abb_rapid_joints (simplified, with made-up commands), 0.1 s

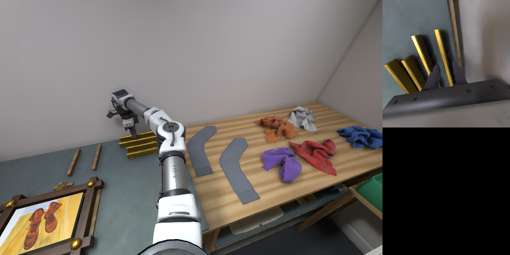R joints 16 89 -87 50 -93 93 -56, 913 104 894, -1 -1 -100, 100 0 -1, 30. Torso joints 629. Base. Camera 251 -25 1431, 74 -23 -64, -30 -96 0
MoveAbsJ [15.7,89.3,-86.9,49.6,-92.8,92.6,-56.1], v10, fine, tool0;
g_MoveTo 30.1;
Set_torso [629.3];
Set_base [0.0,0.0,0.0];

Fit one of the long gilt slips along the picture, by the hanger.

g_MoveTo 0.1;
Set_base [0.0,0.2,0.0];
